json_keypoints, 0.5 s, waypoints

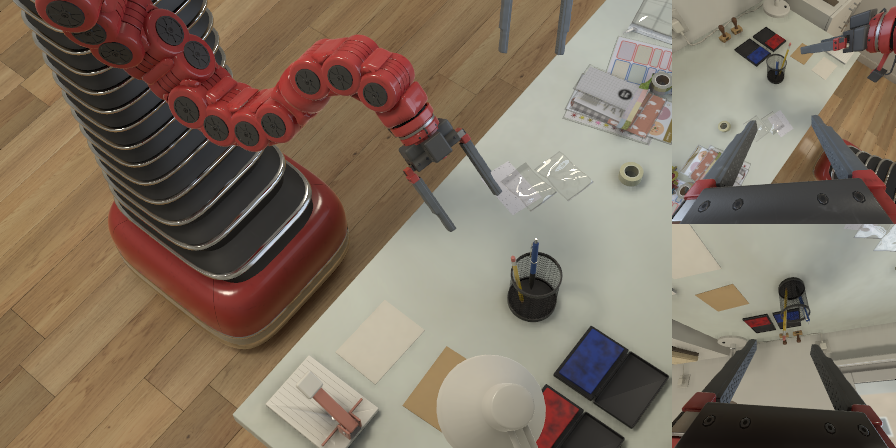R 738 -7 223, 74 -7 -67, 24 96 16, 80. L 663 253 297, 32 -56 -77, -74 -66 17, 80. Camera 1178 -673 1530, -38 34 -86, 76 64 -9
{"right": {"points": [648.8, 1.8, 303.1, 725.5, -54.5, 214.7, 749.6, 40.7, 230.9]}, "left": {"points": [624.2, 319.4, 388.5, 626.1, 219.9, 304.9, 699.7, 285.5, 288.2]}}

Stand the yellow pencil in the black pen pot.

{"right": {"points": [639.8, 3.9, 306.5, 717.4, -52.5, 218.9, 741.3, 42.7, 235.3]}, "left": {"points": [624.7, 319.5, 388.3, 626.7, 220.0, 304.7, 700.2, 285.7, 288.0]}}
